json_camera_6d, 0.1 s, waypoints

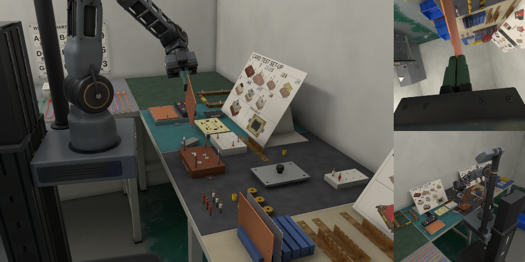R -32 -143 1055, 24 87 -42, 97 -18 18, 0. Base. Camera 557, -1 -92 -40
{"arm": {"position": [-0.032, -0.143, 1.055], "rotation": [-0.081, 0.452, 0.888, 0.966, -0.183, 0.181], "gripper": 0.000}, "base": [0.000, 0.000, 0.000]}

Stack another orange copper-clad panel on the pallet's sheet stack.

{"arm": {"position": [-0.043, -0.152, 1.081], "rotation": [-0.253, 0.538, 0.804, 0.897, -0.180, 0.403], "gripper": 0.000}, "base": [0.000, 0.000, 0.000]}
